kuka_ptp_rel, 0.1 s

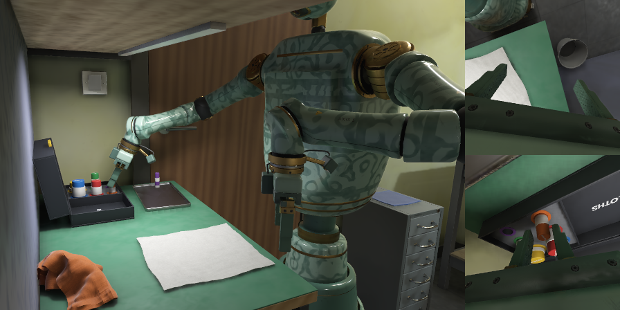R joints 33 62 -41 92 66 -71 64, 515 -466 64, 43 -13 -89, 31 95 1, 32. L joints 58 61 -69 130 104 -110 68, 347 250 128, 1 -1 -100, 55 84 0, 110. Torso joints 361. Base. Camera 764 761 404, -50 -85 -19, -86 50 3

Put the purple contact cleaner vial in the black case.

R: PTP_REL {A1 0.11, A2 0.17, A3 0.06, A4 0.26, A5 0.25, A6 -0.30, A7 0.13}
